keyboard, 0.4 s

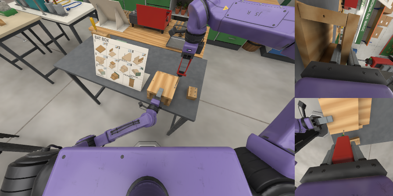R 180 339 380, 4 100 -3, 39 1 92, 46. L 88 538 357, 40 1 92, 0 -100 1, 22. Base. Head 0 60. Camera 636, 0 87 50, 100 0 0

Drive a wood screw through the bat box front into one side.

R> a1 f1 x10 L> f1 x22
